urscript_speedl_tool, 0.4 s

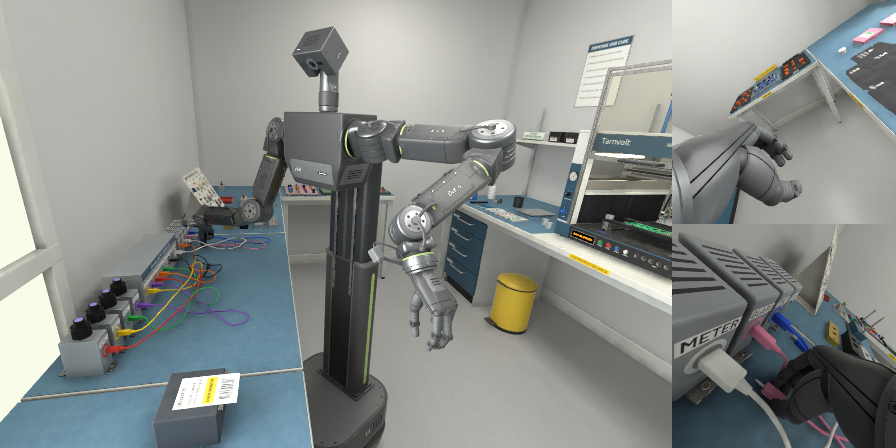R -601 580 1409, -8 100 -2, -25 0 97, 10, tips 13 26 105, 20 49 106, 6 49 106, -8 34 56, -18 33 50. L 171 362 485, -7 100 -5, -50 0 87, 26, tips 13 -20 104, 20 -59 106, 5 -59 105, -8 -34 56, -18 -33 50. Base. Camera 1394, 1 31 95, 100 -4 0

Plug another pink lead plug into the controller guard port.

speedl(in_tool([0.000, 0.000, 0.000, 0.00, 0.00, 0.00]), a=5) # right
rq_move(255) # right
set_thumb([0.004, 0.047, -0.017]) # right
set_index([-0.006, -0.026, -0.009]) # right
set_middle([-0.003, -0.013, -0.009]) # right
set_ring([0.000, 0.000, -0.008]) # right
set_little([0.001, 0.001, -0.003]) # right
speedl(in_tool([0.000, 0.000, 0.000, 0.00, 0.00, 0.00]), a=5) # left
rq_move(174) # left
set_thumb([0.000, 0.000, 0.000]) # left
set_index([0.000, 0.000, 0.000]) # left
set_middle([0.000, 0.000, 0.000]) # left
set_ring([0.000, 0.000, 0.000]) # left
set_little([0.000, 0.000, 0.000]) # left
set_base([0.000, 0.000, 0.000])
